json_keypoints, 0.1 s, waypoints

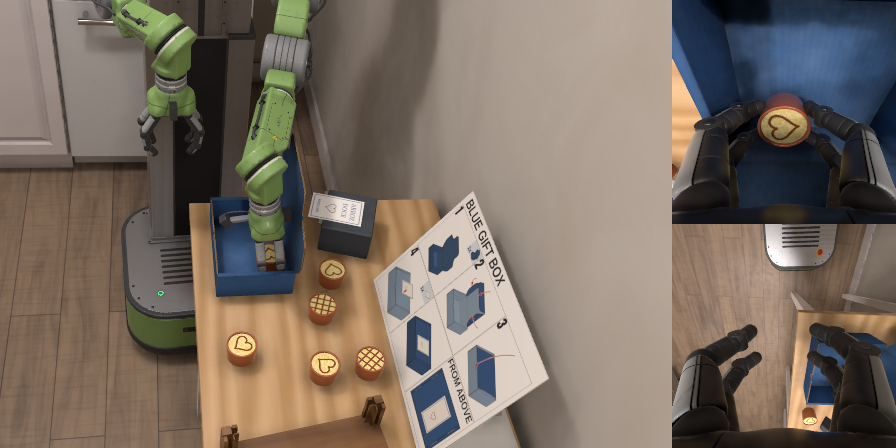R 372 -111 173, 0 0 -100, 0 100 0, 58, tips 18 -37 147, 18 36 147, -18 36 147, -18 -36 147. L 585 68 42, 0 14 -99, -100 7 1, 40, tips 19 28 146, 18 -28 146, -18 -28 146, -18 29 146. Base. Camera 1623 -216 1264, -65 26 -71, 23 96 14
{"right": {"points": [372.7, -111.0, 293.0, 372.4, -149.8, 173.0, 372.4, -72.3, 173.0], "thumb": [18.4, -37.0, 146.8], "index": [18.4, 36.5, 146.9], "middle": [-18.4, 36.5, 146.9], "ring": [-18.4, -36.5, 146.9]}, "left": {"points": [585.0, 50.8, 161.0, 555.3, 69.7, 42.4, 615.2, 65.6, 41.9], "thumb": [18.6, 28.2, 146.1], "index": [18.4, -27.8, 146.1], "middle": [-18.4, -28.3, 146.2], "ring": [-18.4, 28.6, 146.3]}, "base": [0.0, 0.0, 0.000]}

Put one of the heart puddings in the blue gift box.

{"right": {"points": [372.8, -110.8, 293.0, 372.7, -149.4, 173.0, 372.6, -72.2, 173.0], "thumb": [18.4, -37.5, 146.9], "index": [18.4, 36.8, 146.9], "middle": [-18.4, 36.8, 146.9], "ring": [-18.4, -36.8, 146.9]}, "left": {"points": [583.6, 49.3, 153.1, 562.7, 68.6, 34.4, 607.7, 65.5, 34.6], "thumb": [18.4, 22.0, 144.7], "index": [18.4, -17.2, 143.7], "middle": [-18.4, -16.8, 143.7], "ring": [-18.4, 16.7, 143.3]}, "base": [-0.4, 0.1, 0.000]}
